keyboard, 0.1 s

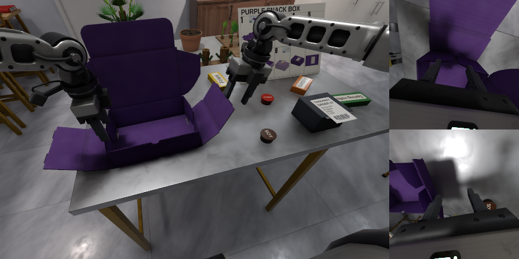R 127 331 442, -24 97 -7, 93 25 28, 62. L -251 346 334, -1 100 0, -30 -1 96, 60. Base. Camera 436, 0 73 69, 100 0 0

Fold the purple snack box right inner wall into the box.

R> a14 r10 s5 l1
